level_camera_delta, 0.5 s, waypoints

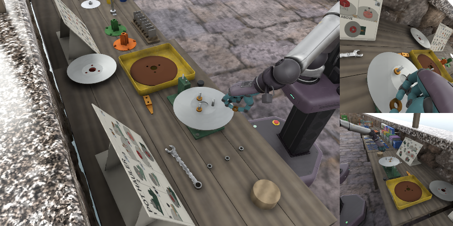R 243 724 694, -2 100 1, -91 -2 42, 9, tips 18 30 107, 18 62 108, 7 45 62, -10 43 56, -22 42 51. Base. Camera 1674, 1 73 68, 100 -1 0

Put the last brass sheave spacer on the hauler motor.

R437510583500554501491t499505497i502492496m500499501r500500500l501499501 B500500500
